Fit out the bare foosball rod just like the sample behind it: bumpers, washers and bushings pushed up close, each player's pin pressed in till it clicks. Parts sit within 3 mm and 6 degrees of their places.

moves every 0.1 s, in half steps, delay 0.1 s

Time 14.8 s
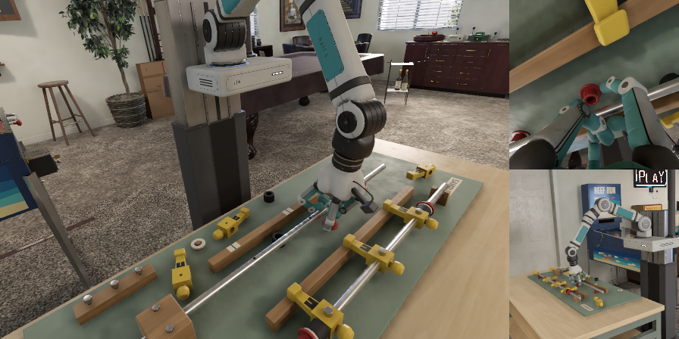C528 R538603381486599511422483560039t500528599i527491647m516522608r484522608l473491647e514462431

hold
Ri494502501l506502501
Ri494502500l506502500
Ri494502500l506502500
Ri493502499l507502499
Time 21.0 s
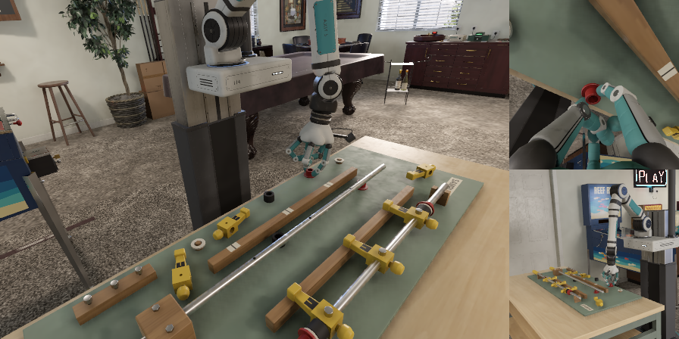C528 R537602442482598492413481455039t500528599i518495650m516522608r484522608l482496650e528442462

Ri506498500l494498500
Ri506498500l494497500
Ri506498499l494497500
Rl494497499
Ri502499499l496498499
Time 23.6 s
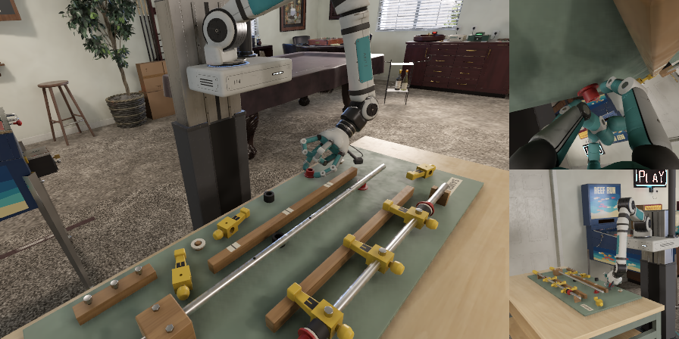C528 R538602442430562465445421472039t500528599i527492647m516522608r484522608l473491647e552466474

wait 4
R496500500
hold
hold
R498498500
hold
Ri494502501l506502501
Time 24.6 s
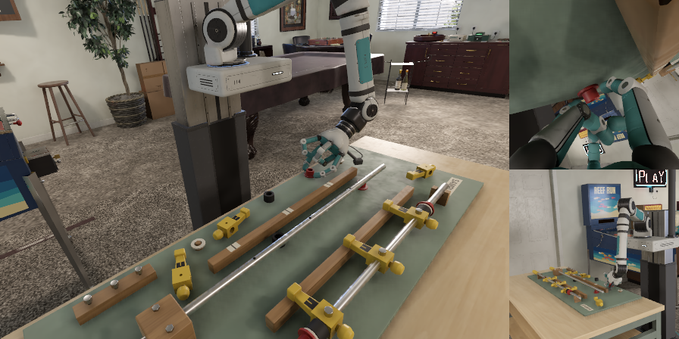C528 R538602442430562464445421472039t500528599i527492647m516522608r484522608l473491647e552467474

hold
Ri494502501l506502501
Ri494502500l506502500
Ri494502500l506502500
Ri493502499l507502499
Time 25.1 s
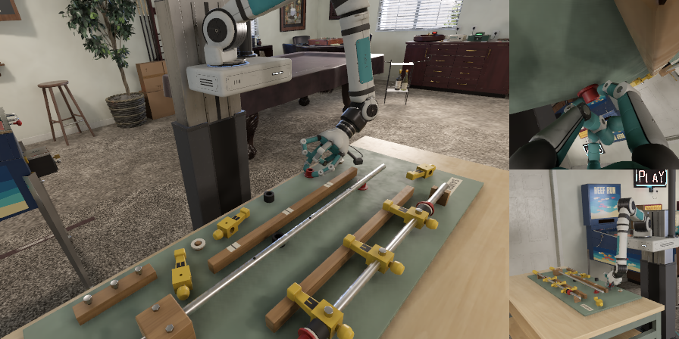C528 R538602442430562464445421472039t500528600i520494648m516522608r484522608l480494648e552467474

Ri492502499l507502499
Ri492501498l507502499
Ri490501497l508502498
Ri490501496l510502497
Rl510501496
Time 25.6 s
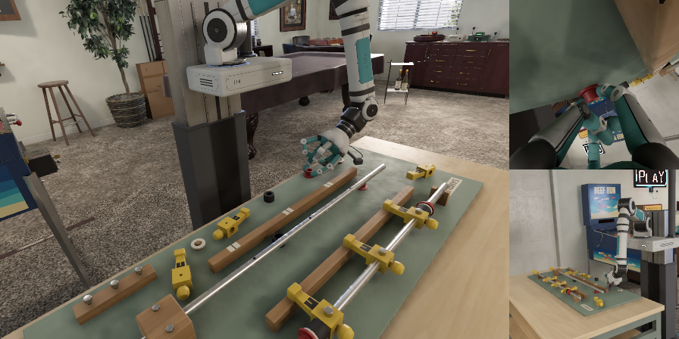C528 R538602442430562464445421472039t500528599i518495650m516522608r484522608l481496650e552467474

hold
hold
R498494500
R498488500
R498480500
R500474500502498498500
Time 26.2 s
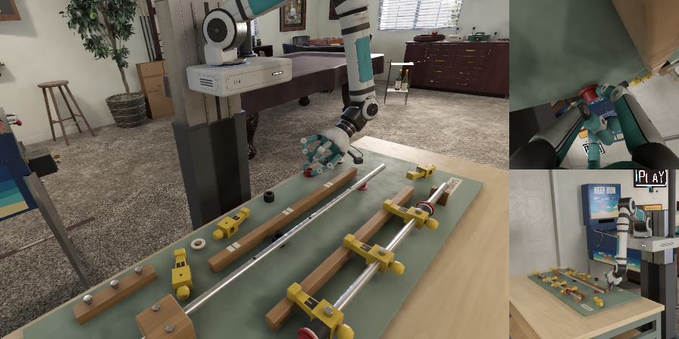C528 R538601442430562464445421472039t500528599i517495650m516522608r484522608l482496650e552466475

R506470498506498492500
R514468497509498488500
R522470497511498482500
R530474497515496479500
R536480496519496473500
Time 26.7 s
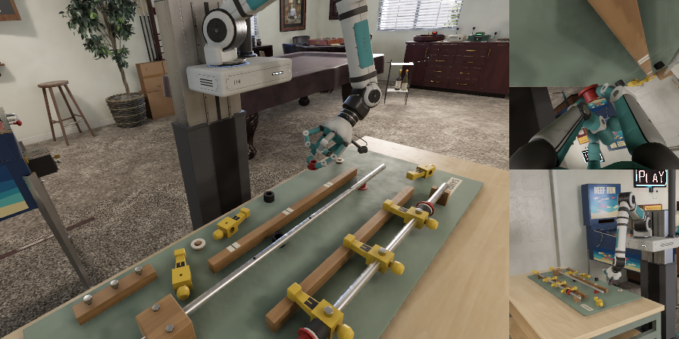C528 R542594442436569467439428467039t500528600i517495650m516522608r484522608l482496650e547456475

R540484494521496471500
R542484494521496469500
R542484494522496467500
R540484494522496467500
R540486496521496469500
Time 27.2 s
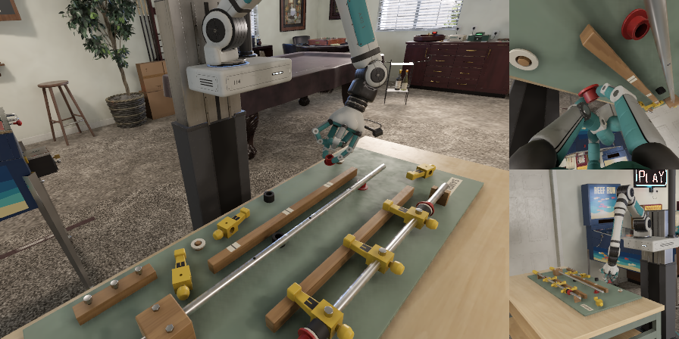C528 R554591441458589480425454453039t500528599i517495650m516522608r484522608l482496650e537445473

R540488496521496469500
R542488494522496467500
R540490494522494467500
R540492494522494467500
R540494494521496469500
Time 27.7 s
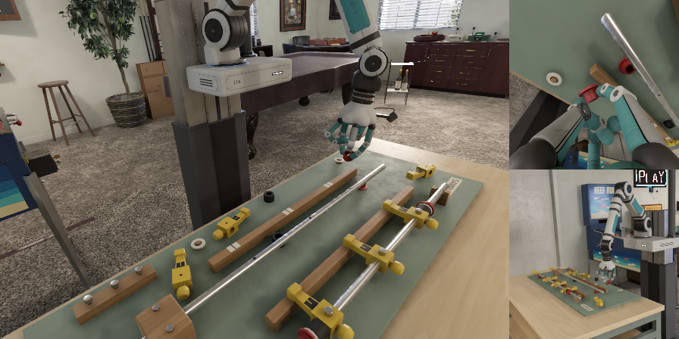C528 R566588440486599497419487443039t500528600i517495650m516522608r484522608l482496650e529439469

R542496494521496469500
R542500494522496467500
R542500494522494467500
R540502494524494467500
R540506496524494467500
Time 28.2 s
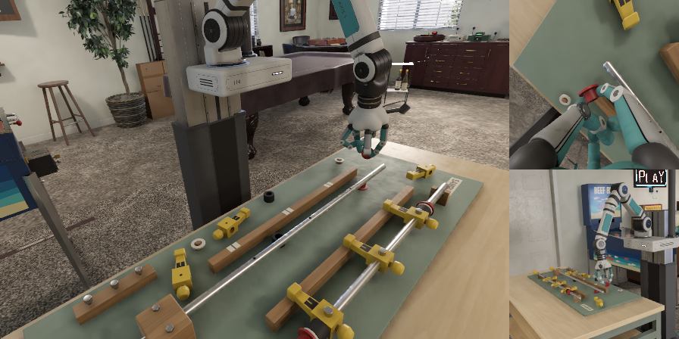C528 R579588439514598516422521441039t500528599i517495650m516522608r484522608l482496650e526441462

R540514496522496467500
R540520496521496469500
R532528493519496473500
R524532493515496477500
R514532495513498481500
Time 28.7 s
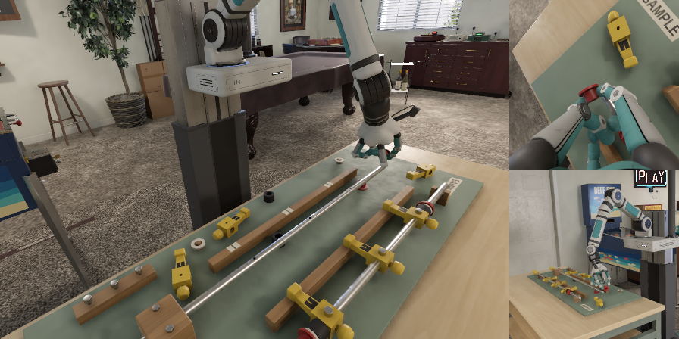C528 R591592438538586535435552445039t500528600i517495650m516522608r484522608l482496650e528451451

R508528494509498486500
R500518496
R496510498
R496502500500502498500
hold
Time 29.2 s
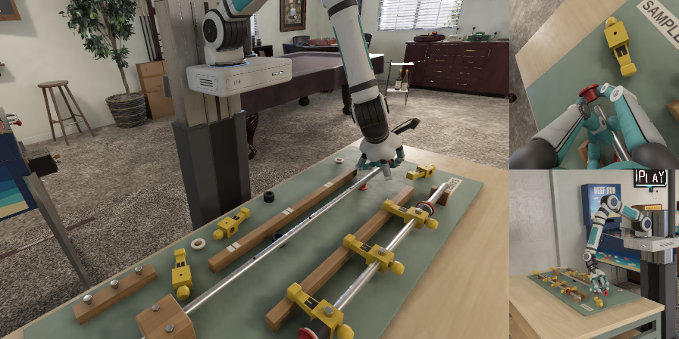C528 R593598437545579541441561447039t500528599i517495650m516522608r484522608l482496650e530459445

hold
hold
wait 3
R496498500500498500500
R494500498
R492500496
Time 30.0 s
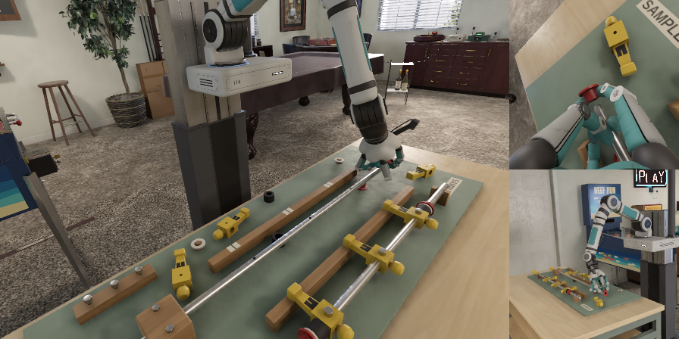C528 R593598437546579541441561447039t500528599i517495650m516522608r484522608l482496650e530459445

R492498496500498502500
R490498494
R490498494
R488498493
R488498493
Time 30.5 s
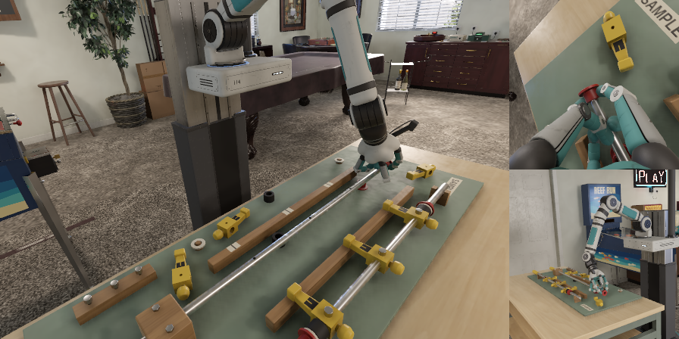C528 R591599435545579541441561447039t500528600i517495650m516522608r484522608l482496650e529460444

R490498494
R490498494
R490498494
R492498494
R494498496
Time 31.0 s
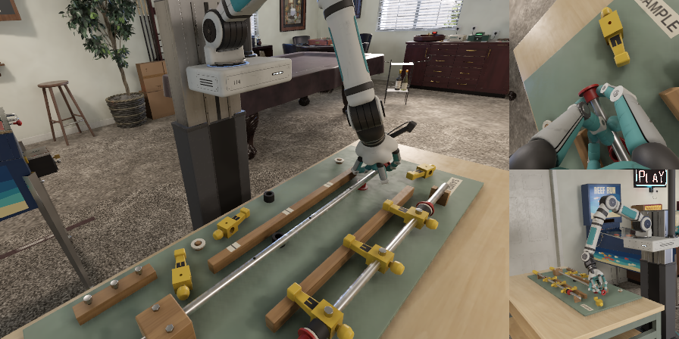C528 R589599433545579541441561447039t500528599i517495650m516522608r484522608l482496650e528459443

hold
hold
R498498502498500500500
hold
hold
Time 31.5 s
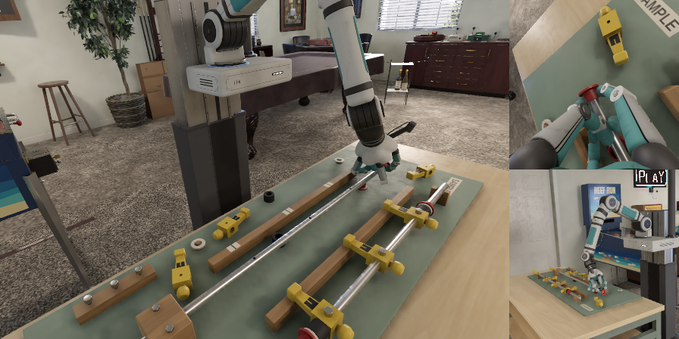C528 R589599433544580541441560446039t500528599i517495650m516522608r484522608l482496650e528459443

R492498496
R486498489
R477498481
R469498475
R465498472
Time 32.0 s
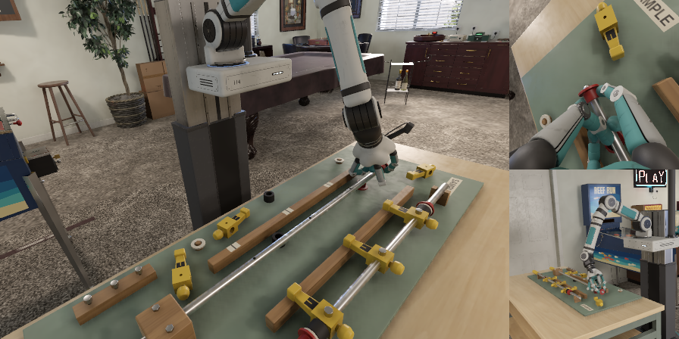C528 R586599430545580541441560446039t500528600i517495650m516522608r484522608l482496650e526459442

R467498472
R475498479
R483498487
R490498494
hold
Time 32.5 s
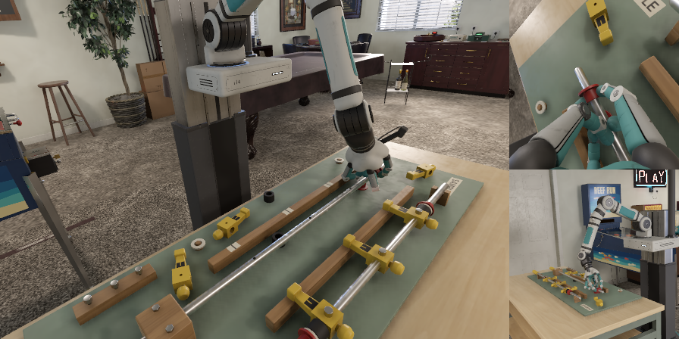C528 R580599424545580541441560446039t500528599i517495650m516522608r484522608l482496650e522459438

hold
hold
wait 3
R498496502
hold
hold
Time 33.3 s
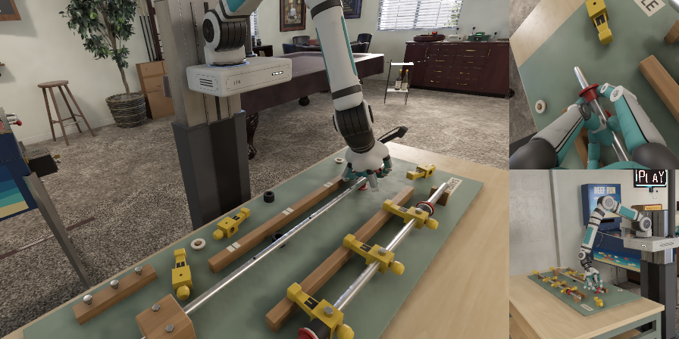C528 R580599424545580541441560446039t500528599i517495650m516522608r484522608l482496650e522459438

hold
Ri506498500l494498500
hold
Ri506498500l494498500
Ri506498500l494498500
Ri505498499l494497500
